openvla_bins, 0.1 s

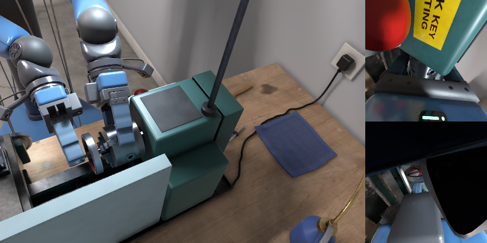R -195 63 536, 45 87 -20, 29 -36 -89, 22. L -120 35 573, 21 98 -1, 41 -10 -91, 81. Camera 682, 14 -62 -78

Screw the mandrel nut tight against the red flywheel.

129 128 128 125 128 126 60 128 128 128 128 128 128 195
